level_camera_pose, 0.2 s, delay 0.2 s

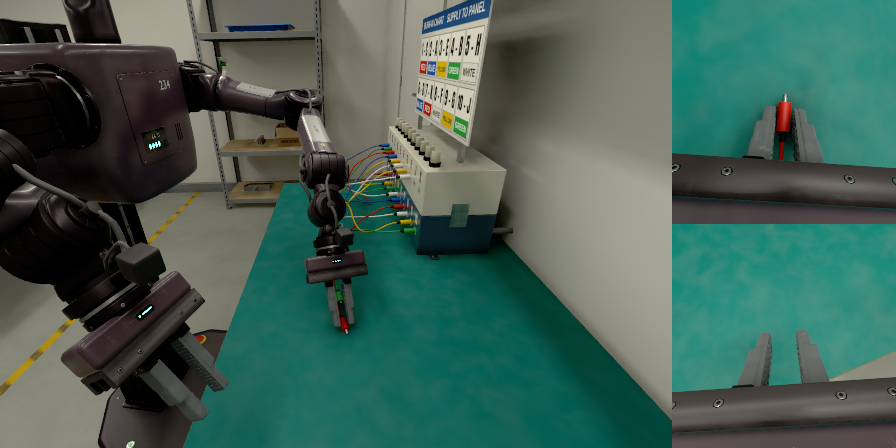R -143 309 218, 55 82 -18, -31 0 -95, 23. L 4 432 452, 14 82 -55, -97 0 -24, 16. Base. Camera 449, -1 46 89, 100 2 0
R464577304555582482469500405023 L501608363514582445403500476016 B500500500

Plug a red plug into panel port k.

L501606363514582444403500476000
